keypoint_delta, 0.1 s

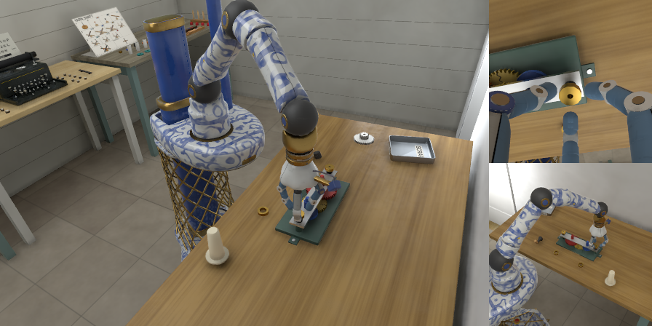R 86 578 624, 0 100 0, -95 0 -30, 35, tips 0 -25 146, 22 13 146, -21 12 146. Base. Camera 1504, -5 57 82, 100 8 0

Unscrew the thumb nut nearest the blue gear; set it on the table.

R501502500495500473501499527t500500500i500500500m500500500 B500500500
